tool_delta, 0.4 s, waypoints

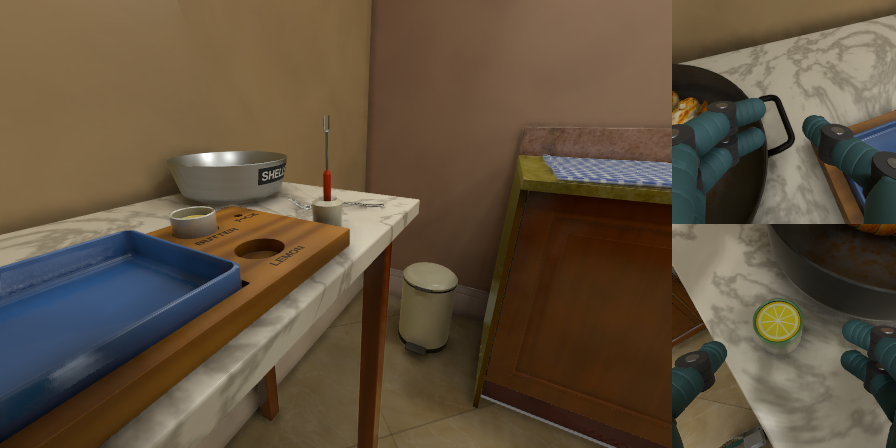R -292 65 -117, -63 69 -35, -49 0 87, 80, tips 0 -49 146, 12 47 147, -12 48 147. L -416 -46 13, -48 64 60, 78 -1 63, 25, tips 0 22 146, 12 -21 147, -12 -21 147. Base. Head -46 20. Camera 1073, 0 34 94, 100 0 0

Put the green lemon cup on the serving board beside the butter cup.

R502497504501500500501t500500500i500500500m500500501 L500500500500500500501t500500500i500500500m500500500 B500500500
